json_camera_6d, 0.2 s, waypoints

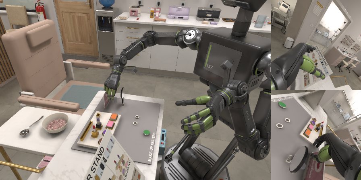R -138 39 1078, -19 83 52, -23 47 -85, 32, tips 15 23 124, 24 70 125, 6 70 125, -10 40 66, -21 39 60. L 143 69 547, -96 21 17, 7 -41 91, 96, tips 15 12 123, 21 -106 124, 4 -106 125, -13 -107 122, -28 -104 102. Base. Camera 738, 2 -83 -56
{"right": {"position": [-0.138, 0.039, 1.078], "rotation": [0.952, 0.286, -0.104, -0.235, 0.472, -0.850], "gripper": 0.032, "thumb": [0.015, 0.023, 0.124], "index": [0.024, 0.070, 0.125], "middle": [0.006, 0.070, 0.125], "ring": [-0.010, 0.040, 0.066], "little": [-0.021, 0.039, 0.060]}, "left": {"position": [0.143, 0.069, 0.547], "rotation": [-0.260, -0.889, -0.377, 0.067, -0.406, 0.911], "gripper": 0.096, "thumb": [0.015, 0.012, 0.123], "index": [0.021, -0.106, 0.124], "middle": [0.004, -0.106, 0.125], "ring": [-0.013, -0.107, 0.122], "little": [-0.028, -0.104, 0.102]}, "base": [0.000, 0.000, 0.000]}

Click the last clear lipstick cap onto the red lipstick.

{"right": {"position": [-0.129, 0.026, 1.115], "rotation": [0.972, 0.234, 0.016, -0.105, 0.498, -0.861], "gripper": 0.032, "thumb": [0.015, 0.023, 0.124], "index": [0.024, 0.070, 0.125], "middle": [0.006, 0.069, 0.125], "ring": [-0.010, 0.040, 0.066], "little": [-0.021, 0.039, 0.060]}, "left": {"position": [0.143, 0.069, 0.547], "rotation": [-0.259, -0.889, -0.378, 0.067, -0.407, 0.911], "gripper": 0.096, "thumb": [0.015, 0.012, 0.123], "index": [0.021, -0.106, 0.124], "middle": [0.004, -0.106, 0.125], "ring": [-0.013, -0.107, 0.122], "little": [-0.028, -0.104, 0.102]}, "base": [0.000, 0.000, 0.000]}
